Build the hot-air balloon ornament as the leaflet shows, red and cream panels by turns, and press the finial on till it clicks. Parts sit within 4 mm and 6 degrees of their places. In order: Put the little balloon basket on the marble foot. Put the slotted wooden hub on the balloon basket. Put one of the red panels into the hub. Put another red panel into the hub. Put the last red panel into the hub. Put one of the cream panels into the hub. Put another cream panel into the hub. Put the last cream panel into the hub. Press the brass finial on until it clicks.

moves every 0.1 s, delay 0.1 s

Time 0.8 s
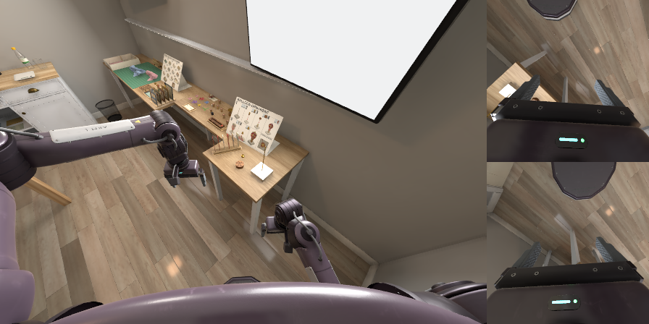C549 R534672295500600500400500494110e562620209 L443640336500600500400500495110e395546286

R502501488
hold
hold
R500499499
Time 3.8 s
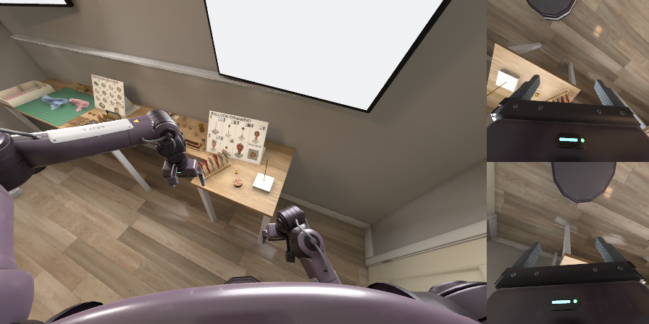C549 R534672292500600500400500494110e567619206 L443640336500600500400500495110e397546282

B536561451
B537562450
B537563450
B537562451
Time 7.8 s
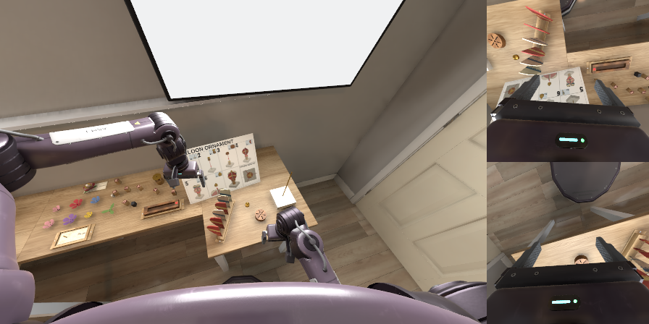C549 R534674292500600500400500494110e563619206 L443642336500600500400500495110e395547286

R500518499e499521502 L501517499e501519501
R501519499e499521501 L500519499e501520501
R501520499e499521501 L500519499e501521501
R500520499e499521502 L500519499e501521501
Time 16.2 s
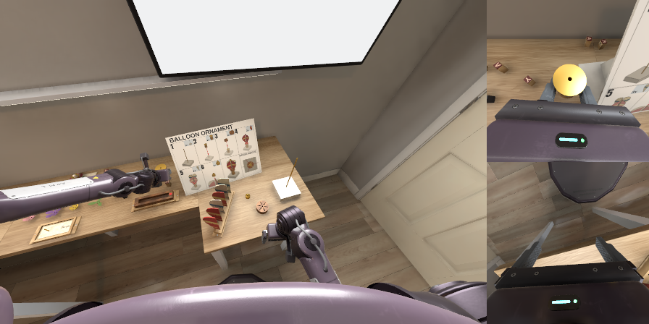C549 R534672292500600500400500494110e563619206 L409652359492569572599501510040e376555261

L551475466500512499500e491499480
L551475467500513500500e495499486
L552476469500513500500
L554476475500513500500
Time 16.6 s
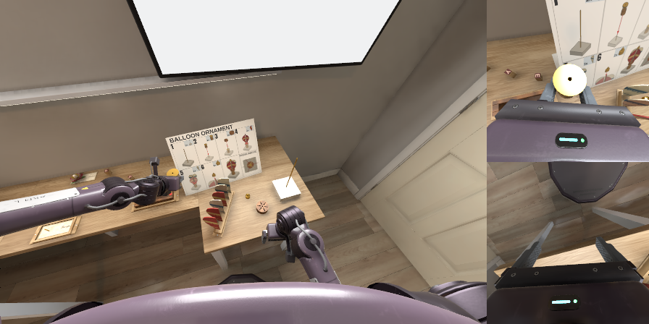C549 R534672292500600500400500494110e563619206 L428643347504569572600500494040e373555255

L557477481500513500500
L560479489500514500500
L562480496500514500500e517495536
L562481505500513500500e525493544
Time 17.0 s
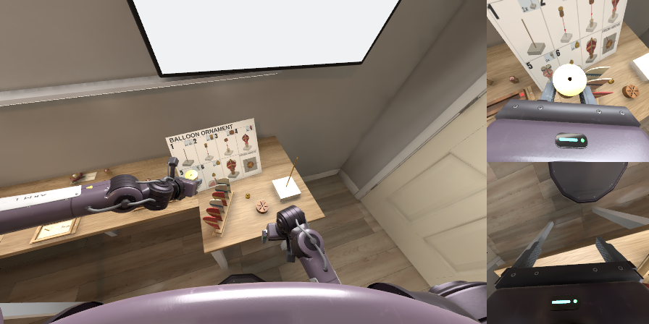C549 R534672292500600500400500494110e563619206 L456632338521569569596500471040e377553264

L561482512500513500500e530493545
L559485517500513500500e534494542
L558486521500512500500e538496539
L557487523500512500500e539495537
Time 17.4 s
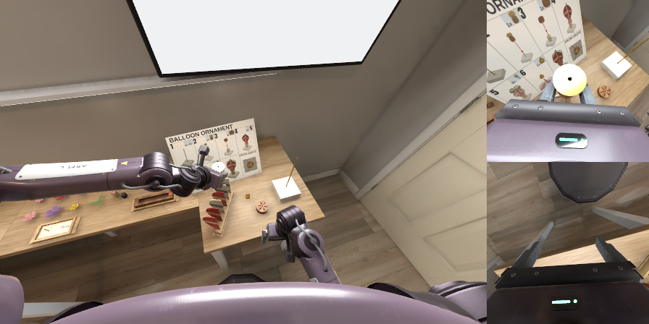C549 R534672292500600500400500494110e563619206 L483625345534569564588500453040e391550283

L557487524500512500500
L557486524500512499500
L557487523500512499500
L556486523501512500500
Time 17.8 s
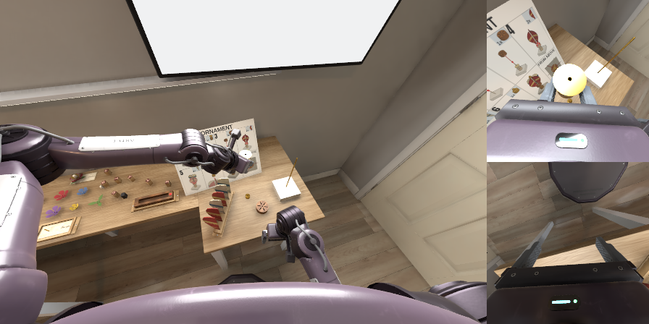C549 R534672291500600500400500494110e563619206 L505621354543570557580500440040e405549293

L555487522501512500500
L549488520501511499500
L541490517500509499500
L527492512500506500500
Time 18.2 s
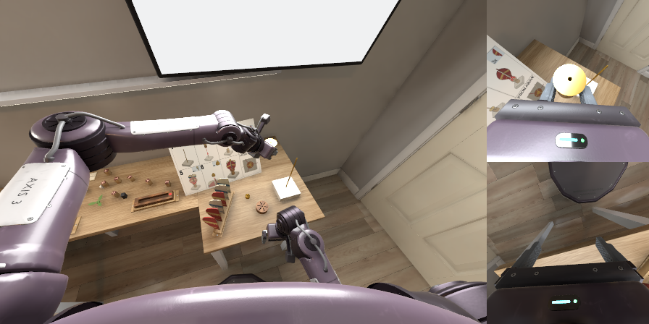C549 R534672291500600500400500494110e563619206 L529616364553569548568500426040e425549301

L515494507501504500500
L507496503
L503498501
L501499500
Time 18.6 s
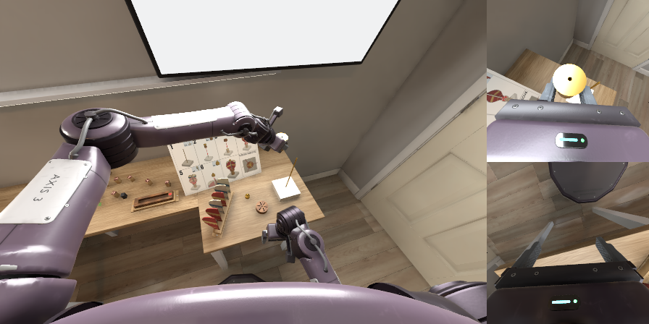C549 R534672291500600500400500494110e563619206 L538613368556569545562500422040e434549302

hold
hold
L499499499
L499499499500501500500
hold
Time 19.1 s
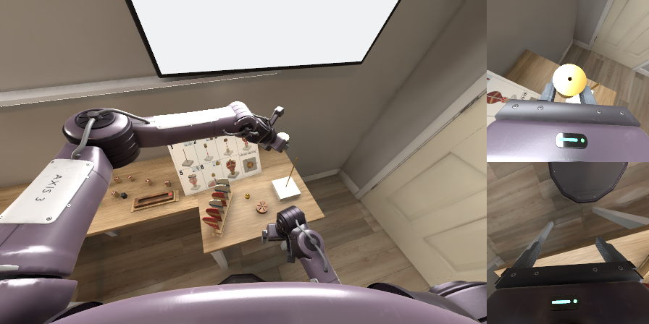C549 R534672291500600500400500494110e563619206 L539613369556569545562500422040e434549302

hold
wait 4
L498499499
L497499498
hold
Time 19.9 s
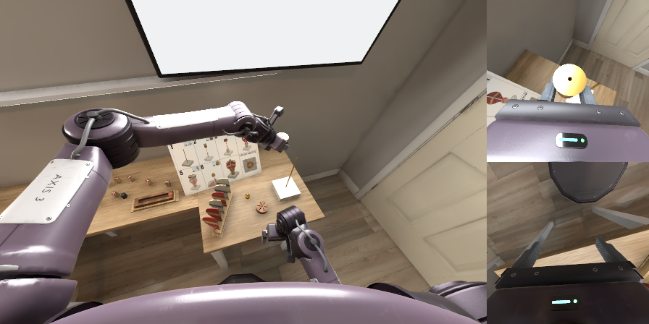C549 R534672291500600500400500494110e563619206 L538614369557569544562500421040e434549302

L499499499
hold
hold
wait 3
L510499491e509497501
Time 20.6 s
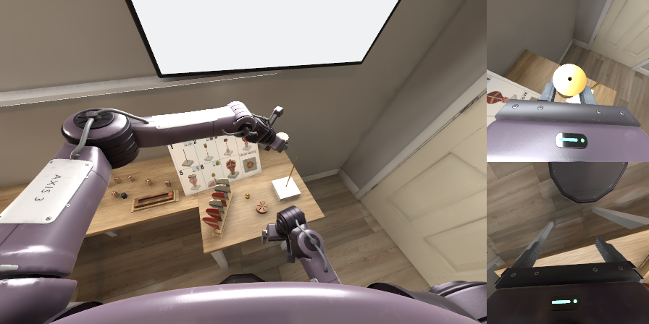C549 R534672291500600500400500494110e563619206 L538614369557569544562500421040e434549302

L522500482
L530500477
L531500476
L525500480
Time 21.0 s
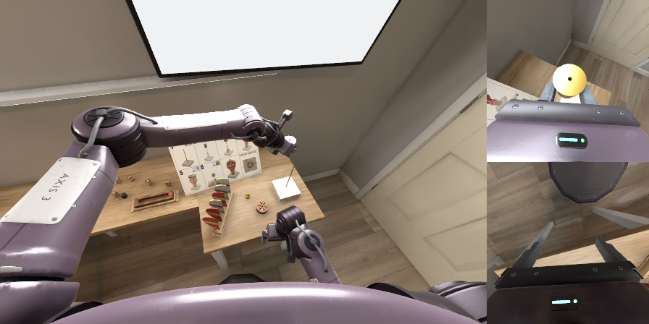C549 R534672291500600500400500494110e563619206 L546614363557569544562500421040e440548303

L516500487
L507501494
L501502497500500499500
L499503498
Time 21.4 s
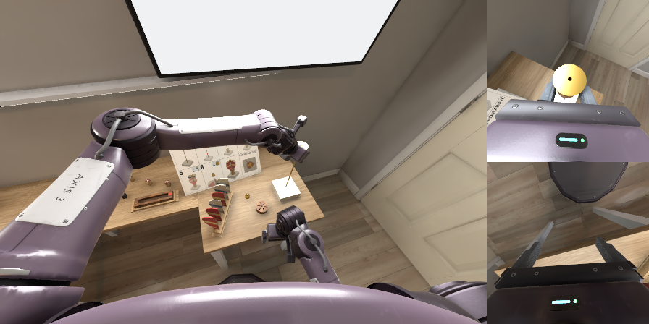C549 R533672291500600500400500494110e562619206 L554615357556570544562500421040e445549303

L499503499
L499503499
L499504499
L499504499
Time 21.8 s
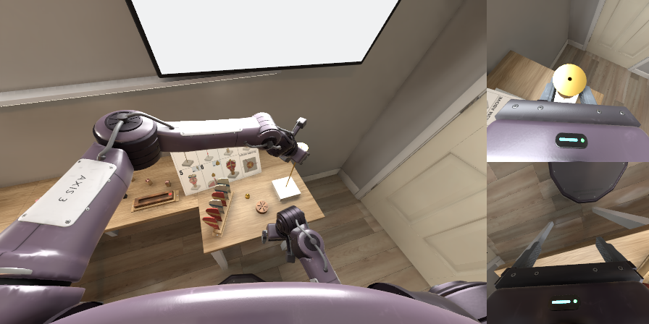C549 R533672291500600500400500494110e562619206 L555616357557569544562500421040e445550303

L499504499
hold
L499500499
hold
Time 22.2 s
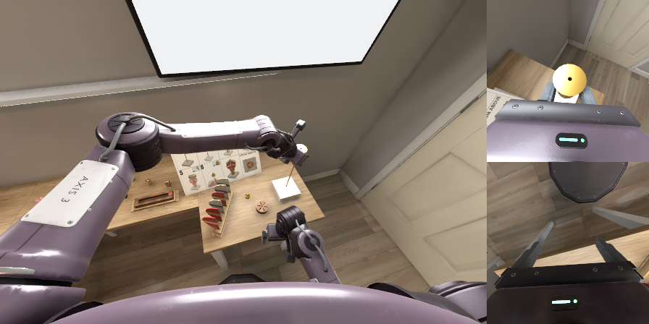C549 R534672291500600500400500494110e563619206 L555618357557569544562500421040e446551303

hold
L499510499
L499524499
L500535499
L499541499
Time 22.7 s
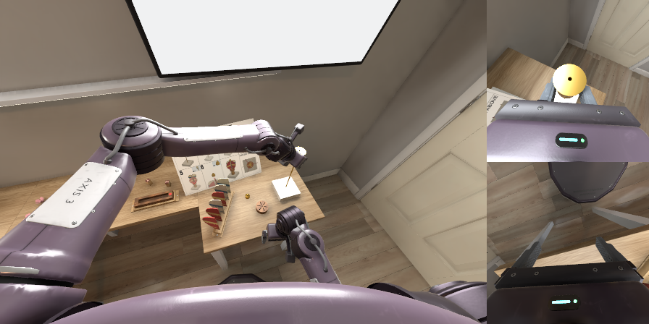C549 R534672291500600500400500494110e563619206 L555623357557569544562500421040e446554303

L500545499
L500547499
L499547499
L500546499501500500500
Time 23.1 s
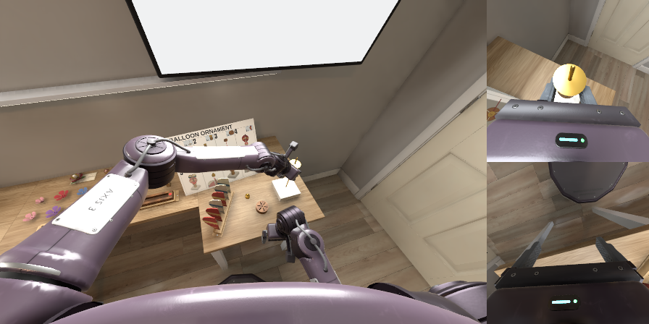C549 R534672292500600500400500494110e563619206 L555646357557569544562500421040e451568300

L500544499
L499538498
L500530499
L500522499
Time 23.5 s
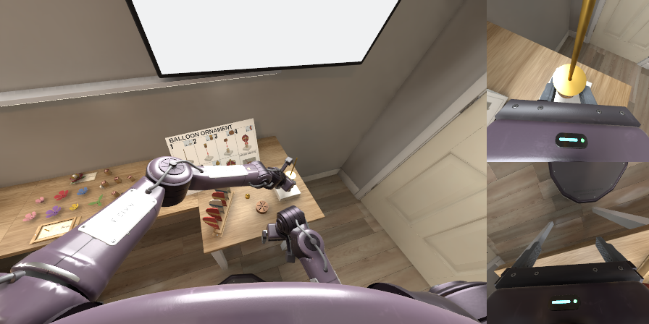C549 R534672291500600500400500494110e563619206 L555665357557569545562500421040e458579295

L500515498
L500512498500500500528
L500506498
hold
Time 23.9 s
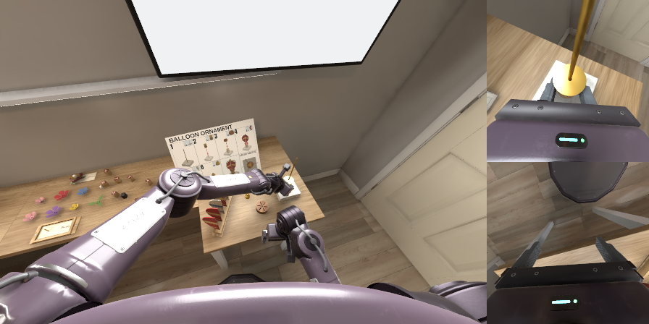C549 R534672291500600500400500494110e563619206 L555671357557569545562500421040e460582293

hold
hold
hold
hold
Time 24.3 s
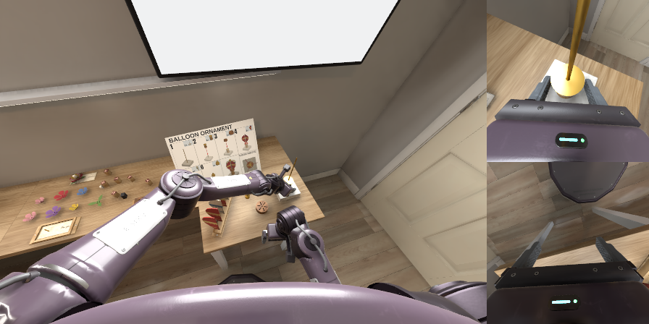C549 R533672291500600500400500494110e562619206 L555672357557569545562500421068e460582293

hold
hold
L491490494
L483480488
L473472483
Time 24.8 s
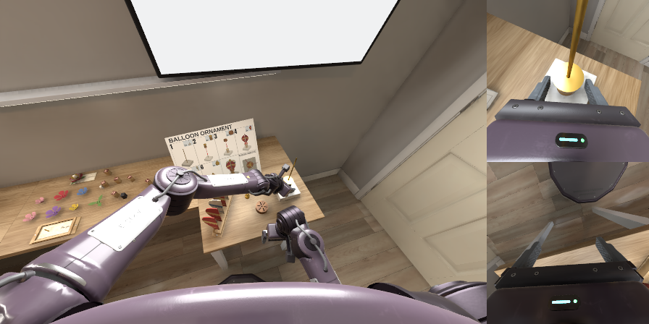C549 R533672291500600500400500494110e562619206 L552669355557569545562500421068e457581294

L466467480e453472514
L458466484
L452468488
L449469491
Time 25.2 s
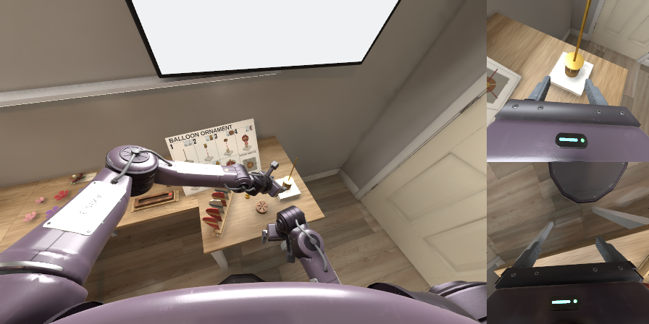C549 R534672291500600500400500494110e563619206 L536655348557569545562500422068e437570300

L448469492
L447470492
L447471492
L446474491e453475477
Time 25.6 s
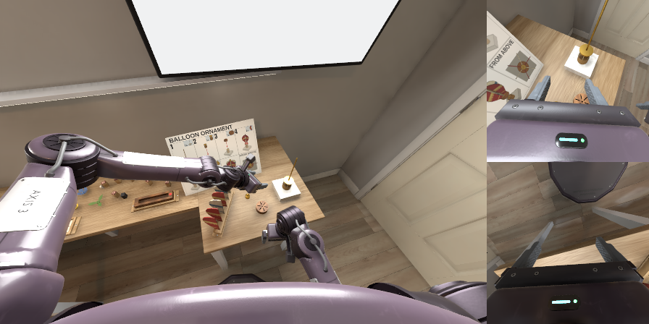C549 R534672291500600500400500494110e563619206 L511641345557569545562500422068e407555294

L445478491
L444483491
L442487491
L441493491
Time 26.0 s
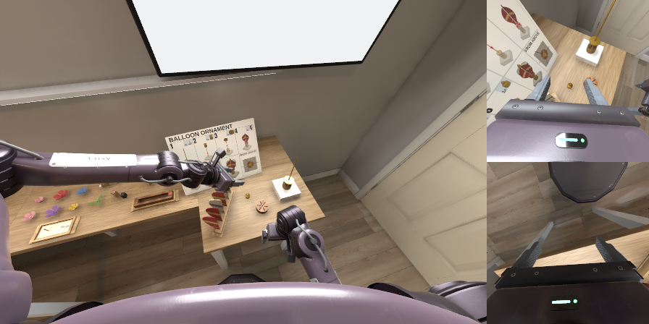C549 R534672292500600500400500494110e563619206 L486632341557569545562500422068e387547279

L440499491e465504455
L441505492
L442509491
L443511491e482509459
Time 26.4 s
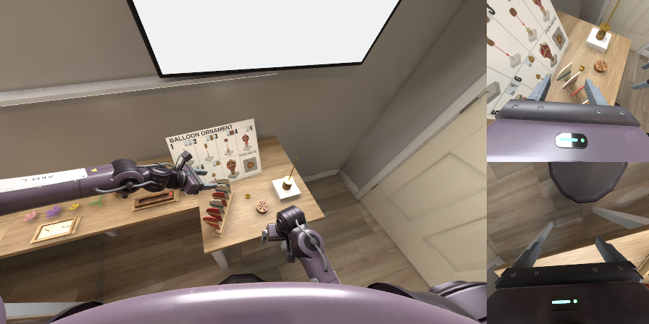C549 R534672292500600500400500494110e563619206 L460634338557569545562500421068e374550259

L445511492
L451510493
L460508494
L472507495
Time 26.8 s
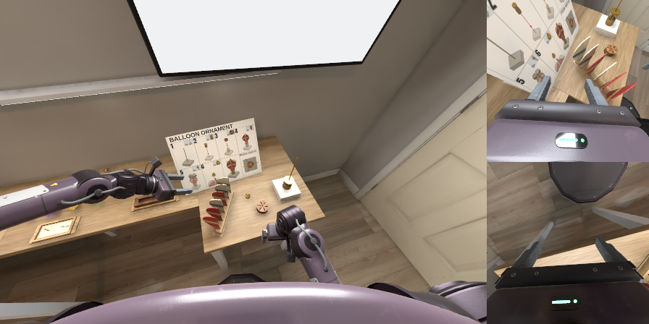C549 R534672292500600500400500494110e563619206 L438638335557569545562500421068e370551244

L482504497
L492501498
hold
L501499499
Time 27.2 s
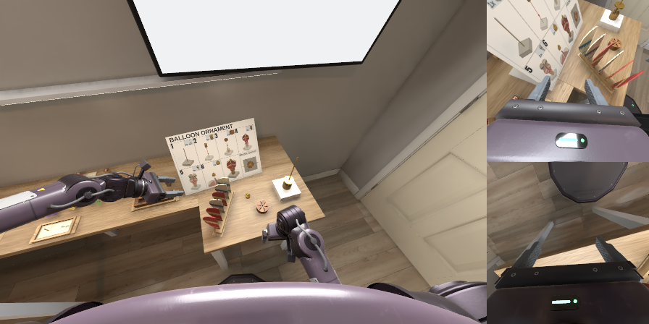C549 R534672292500600500400500494110e563619206 L433640334557569545562500421068e369552242

hold
hold
hold
L502499500
L503499500
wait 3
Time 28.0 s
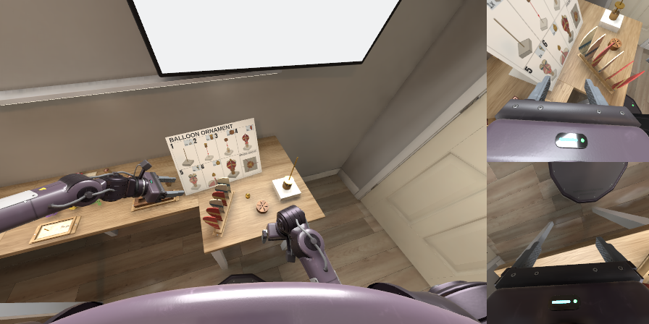C549 R534672292500600500400500494110e563619206 L433640334557569545562500421068e369552242

R500499500
R498498502501498500500
R494496507503494501500
R490493513506490502500e506501509
R485489517508486502500
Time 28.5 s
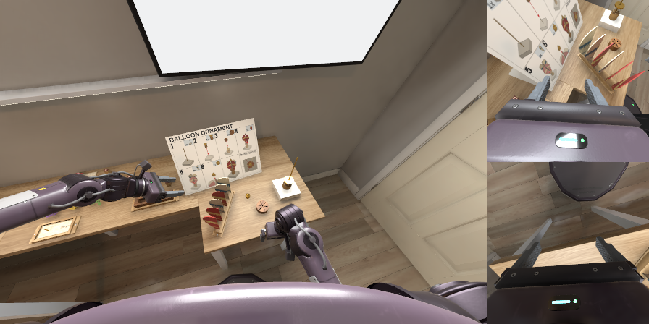C549 R532670294499600503401500488110e563619207 L433640334557569545562500421068e369552242

R480486520510481501500
R476483523512477500500e513504521
R473481524514474500500e516503524
R470479523515471499500e516503525
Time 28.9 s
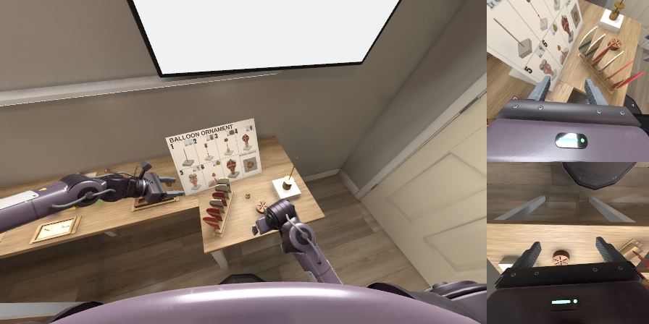C549 R522664304495598518409503458110e568621214 L433640334557569545562500421068e369552242

R468477522517469497500e516502528
R468476519518466496500
R468476515519464494500e519498530
R469477511520463491500e522495533
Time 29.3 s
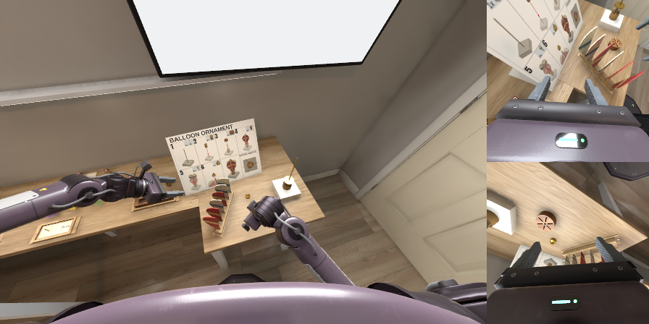C549 R505653314484590541447527420110e578621230 L433640334557569545562500421068e369552242

R474480507521463488500e521492533
R478483504522462486500e522489532
R483487501522463484500e523487531
R489490499522464482500e522484529
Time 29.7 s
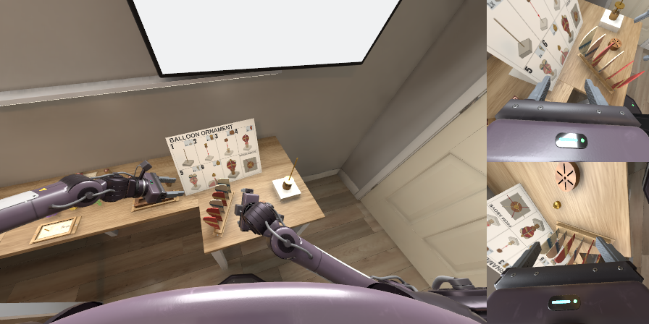C549 R495646316474578557504559420110e589616245 L433640334557569545562500421068e369552242

R496493497522466480500e522481527
R503496497522468478500e522479525
R509499497522470477500e521478522
R514501498520473477500e521476519
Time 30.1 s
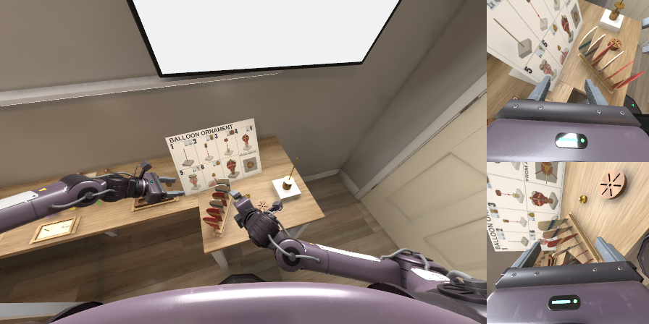C549 R495644316468568566553570452110e596609255 L433640334557569545562500421068e369552242

R519501499519476477500e520475517
R524501500518479477500e519474514
R527501501517481477500e518475511
R528501502516483478500e516476508
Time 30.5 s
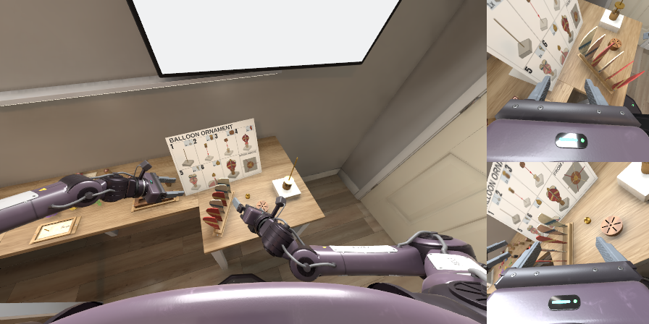C549 R505645316466559573587549501110e607595263 L433640334557569545562500421068e369552242

R528500503515486480500e515478506
R528498503513489481500e513479504
R526498502511491483500e511482502
R523497502509492485500e509484501
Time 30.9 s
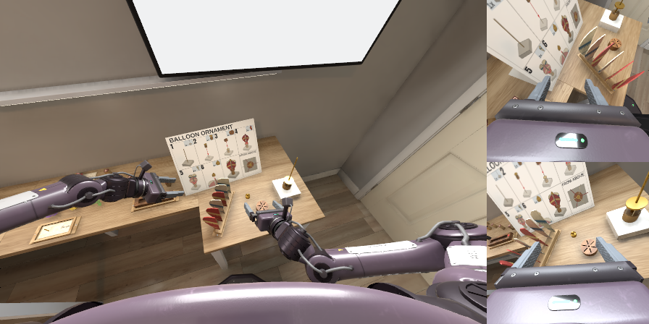C549 R516645318468554578595522523110e612588265 L433640334557569545562500421068e369552242

R520497501508494488500e508487501
R516498501506496491500e506490500
R512499501504497493500e503493500
R507498500503498496500
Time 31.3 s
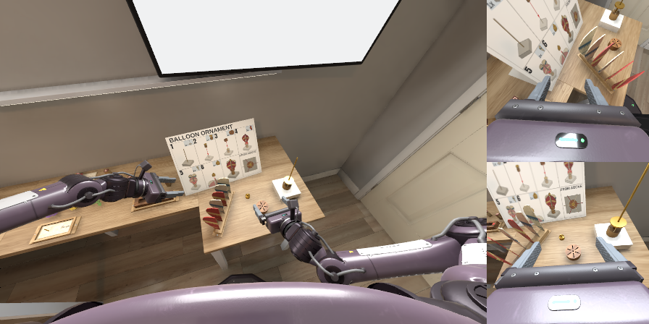C549 R524644319470551581594503533110e616582265 L433640334557569545562500421068e369552242

R503499499
hold
hold
R501513499500501500474
R501528499
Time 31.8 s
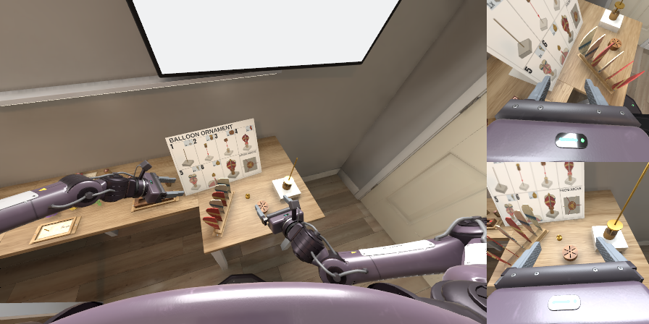C549 R525644319471550582594500534110e615582265 L433640334557569545562500421068e369552242

R500536499
R501537499
R501528499500500499500
R500517498
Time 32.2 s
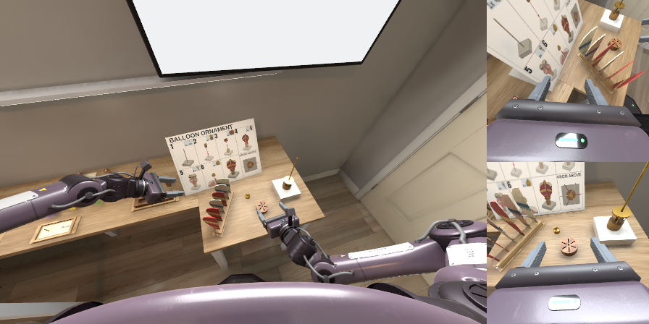C549 R525658319471550582594500533084e612588265 L433640334557569545562500421068e369552242

R500509499
R501506499
Re498500504
hold
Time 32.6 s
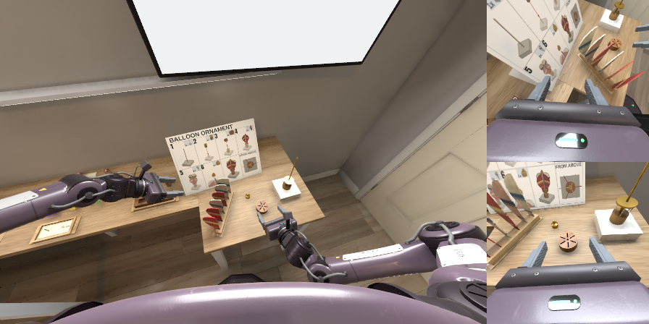C549 R525664319472550582594499533084e609590266 L433640334557569545562500421068e369552242

hold
R501500499
hold
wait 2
R498507506
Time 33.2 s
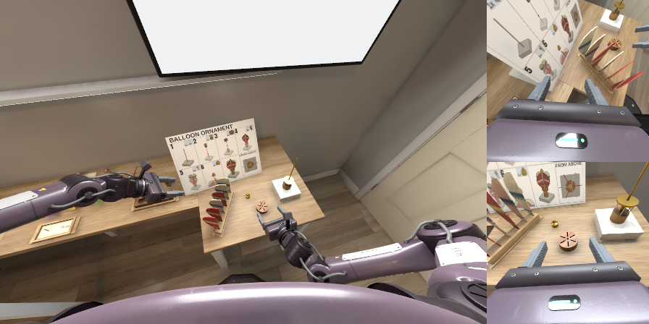C549 R525664319472550582594499533084e609590267 L433640334557569545562500421068e369552242

R495515513
R493521517
R493524518500500501500
R494521517
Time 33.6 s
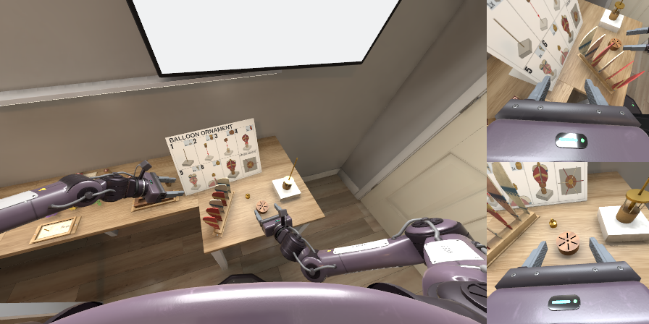C549 R522673326471550582594500533084e604594269 L433640334557569545562500421068e369552242

R495516514
R497513510
R498509507
R499504503
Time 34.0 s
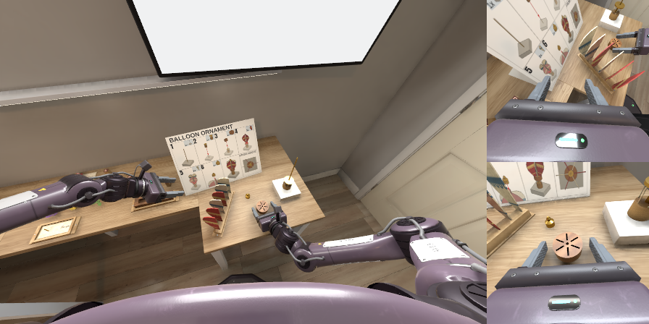C549 R520679332471550582594500533084e600597271 L433640334557569545562500421068e369552242

hold
R501500499
R501500499500500500460
R501499499500500500460
R501499499500500500460
hold
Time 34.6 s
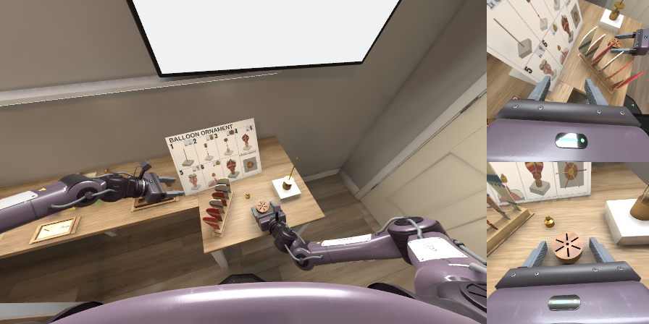C549 R520679332471550582594500533084e600597271 L433640334557569545562500421068e369552242

hold
R501499500500500500460
R500499499500500500460
R500500499500500500490
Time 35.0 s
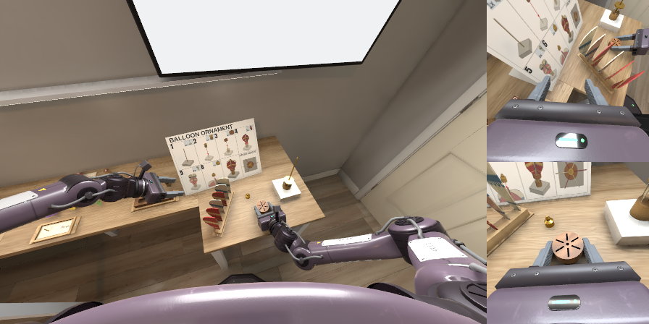C549 R520679332471550582594500533057e600597271 L433640334557569545562500421068e369552242

R501500499500500500490
R501499499500500500490
hold
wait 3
R502488500
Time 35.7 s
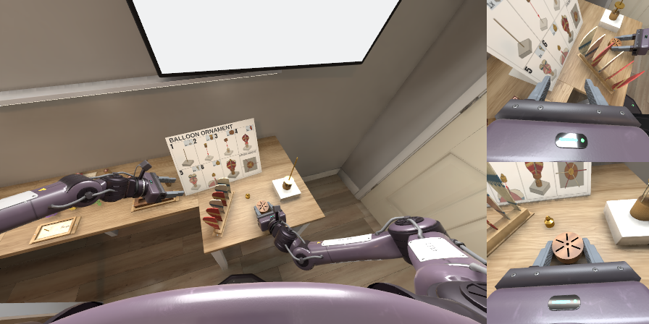C549 R520679332471550582594500533057e600597271 L433640334557569545562500421068e369552242

R504475500500499500500
R512465502500497500500e523473501
R521460505501494500500
R528457507500491501500
